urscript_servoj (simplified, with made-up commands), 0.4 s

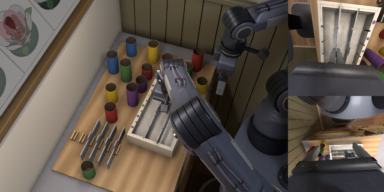R joints -22 -10 11 117 -15 84 36, 260 -154 261, 0 0 -100, 0 100 0, 110. L joints -29 49 18 90 -32 61 -29, 407 -88 86, 0 -1 -100, 100 -4 0, 2. Torso joints 500. Base. Camera 235 605 1183, 21 -54 -82, -94 -34 -1
right: servoj([-0.3809, -0.1687, 0.1982, 2.0394, -0.2604, 1.4668, 0.6265])
right: rq_move(0)
left: servoj([-0.5102, 0.8631, 0.3122, 1.5736, -0.5663, 1.0566, -0.5060])
left: rq_move(250)
set_torso([0.500])
set_base([0.000, 0.000, 0.0000])

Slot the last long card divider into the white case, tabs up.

left: servoj([-0.5090, 0.8815, 0.3031, 1.5830, -0.5766, 1.0289, -0.4984])
left: rq_move(254)
set_base([0.000, 0.000, -0.0001])
